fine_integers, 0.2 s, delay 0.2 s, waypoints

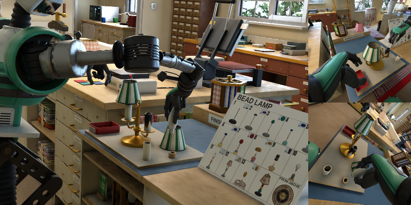R 542 -179 156, 0 -1 -100, 20 98 -1, 24, tips 15 28 124, 24 65 125, 6 67 125, -10 43 56, -22 41 51. L 427 199 225, -11 -57 -82, -98 18 0, 45, tips 15 -17 124, 24 -77 125, 6 -77 125, -10 -40 66, -22 -39 60. Base. Camera -374 -1483 572, 52 82 -22, 85 -53 6
54166,-17915,15576,-3158,-31244,162,2359,1473,2773,12400,2379,6547,12483,629,6719,12523,-1021,4258,5586,-2175,4147,5106,42744,19904,22504,16736,-20140,5321,4544,1508,-1683,12439,2361,-7710,12518,605,-7744,12499,-990,-3994,6628,-2153,-3917,5968,0,0,0

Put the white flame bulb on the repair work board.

54487,-18936,9840,-11867,-29134,2,949,1560,4145,12048,2294,5977,12329,604,5923,12246,-1035,4284,5553,-2131,4146,5105,42817,19881,22580,16737,-20137,5325,4508,1520,-1660,12440,2396,-7715,12522,583,-7701,12538,-979,-4028,6607,-2128,-3920,5969,2,-16,-2
